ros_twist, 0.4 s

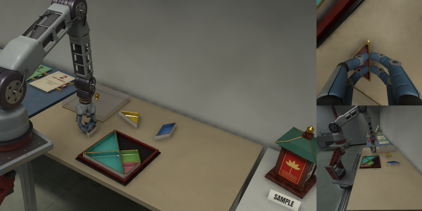R 618 141 26, 0 0 -100, -87 49 0, 1, tips 18 -8 147, 18 9 147, -18 9 146, -18 -8 147. Base. Camera -315 -974 1027, 70 51 -51, 63 -77 9

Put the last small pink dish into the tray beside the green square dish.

twist: {linear: {x: -0.001, y: -0.001, z: 0.041}, angular: {x: 0.00, y: 0.00, z: 0.00}}
gripper: {position: 0.000}
thumb: {thumb_x: 0.000, thumb_y: 0.058, thumb_z: -0.038}
index: {index_x: 0.000, index_y: -0.077, index_z: -0.059}
middle: {middle_x: 0.000, middle_y: -0.076, middle_z: -0.058}
ring: {ring_x: 0.000, ring_y: 0.077, ring_z: -0.060}
cmd_vel: {linear: {x: 0.000, y: 0.000}, angular: {z: 0.000}}
